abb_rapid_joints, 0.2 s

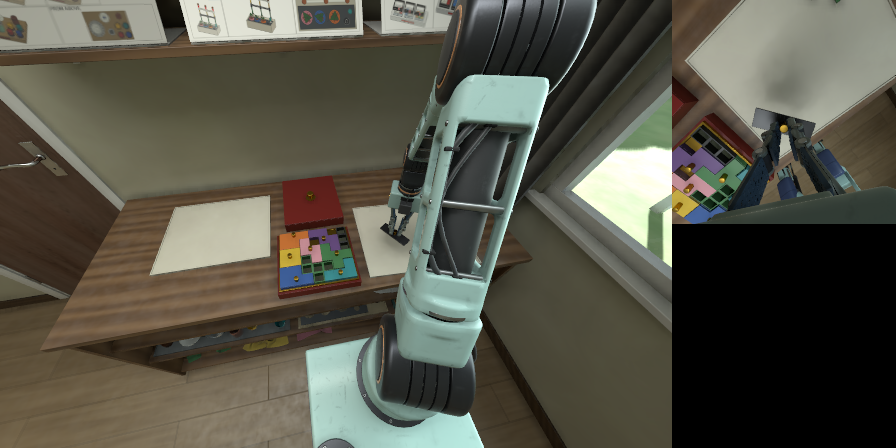R joints 20 28 -3 116 2 35 2, 431 -168 135, 1 -1 -100, -44 -90 1, 14. Torso joints 382. Base. Camera -4 121 734, 63 -12 -77, -18 -98 0
MoveAbsJ [19.6,27.9,-3.4,116.1,2.1,35.4,1.9], vmax, fine, tool0;
g_MoveTo 13.9;
Set_torso [381.6];
Set_base [0.0,0.0,0.0];

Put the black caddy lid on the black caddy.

MoveAbsJ [8.9,28.0,-5.9,116.2,4.6,35.6,20.3], vmax, fine, tool0;
g_MoveTo 0.0;
